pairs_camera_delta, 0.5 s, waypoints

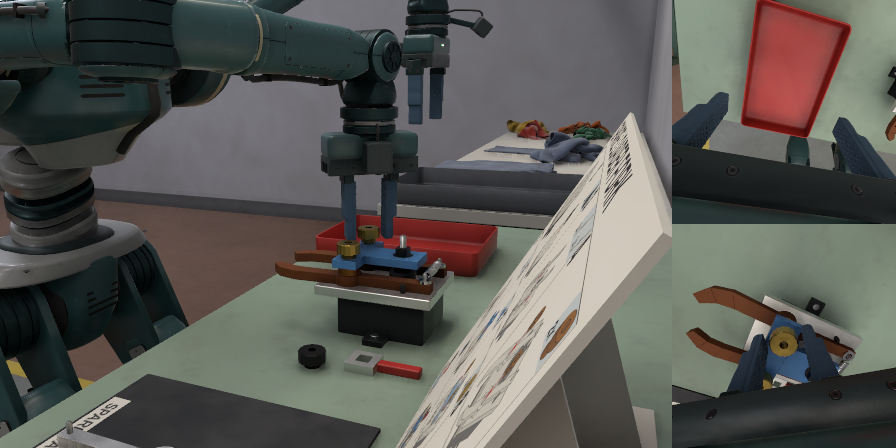R 41 6 761, 1 97 24, 97 -7 23, 37. L 146 -178 983, 2 97 24, -40 22 -89, 110. Base. Camera 294, -2 -97 -24

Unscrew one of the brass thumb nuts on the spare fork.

R: position x=+0 y=+0 z=+0 rotation rx=+0.1 ry=+29.7 rz=+7.6 | L: position x=+0 y=+0 z=+0 | base forward=+0 left=+0 turn_left=+0.0
